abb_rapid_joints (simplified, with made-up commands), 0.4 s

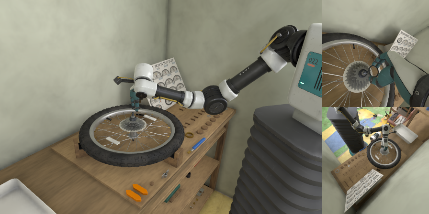R joints 31 21 76 -20 -101 75, 488 -494 991, -1 -1 -100, -1 -100 1, 35, tips 15 22 124, 24 72 125, 6 73 125, -10 43 56, -22 42 51. Torso joints 444. Base. Camera 665 454 1477, -27 -85 -45, -96 28 4
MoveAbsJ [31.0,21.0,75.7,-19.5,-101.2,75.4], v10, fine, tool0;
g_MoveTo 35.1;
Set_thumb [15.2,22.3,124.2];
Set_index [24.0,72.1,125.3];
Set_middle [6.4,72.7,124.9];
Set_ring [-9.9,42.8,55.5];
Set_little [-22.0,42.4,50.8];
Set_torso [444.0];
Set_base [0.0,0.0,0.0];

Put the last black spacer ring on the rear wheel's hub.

MoveAbsJ [32.8,18.3,67.9,-22.1,-96.2,78.8], v100, fine, tool0;
g_MoveTo 20.1;
Set_thumb [16.6,39.4,120.1];
Set_index [22.9,63.8,123.7];
Set_middle [6.3,64.4,122.7];
Set_ring [-10.1,42.6,55.7];
Set_little [-21.6,42.4,50.8];
Set_base [0.0,0.1,0.0];
